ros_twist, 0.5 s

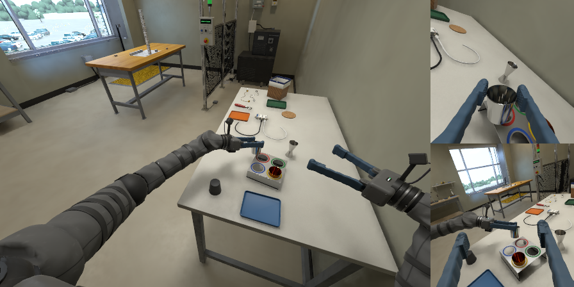R 544 -200 280, 66 74 -10, 74 -67 -8, 124. L 762 0 124, 56 -78 -27, -72 -62 30, 52. Camera 102 23 637, 74 20 -64, 26 -96 0

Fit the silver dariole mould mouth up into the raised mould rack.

right_twist: {linear: {x: 0.000, y: 0.000, z: 0.000}, angular: {x: 0.00, y: 0.00, z: 0.00}}
right_gripper: {position: 0.124}
left_twist: {linear: {x: -0.025, y: -0.061, z: 0.011}, angular: {x: 0.02, y: -0.50, z: -0.40}}
left_gripper: {position: 0.042}
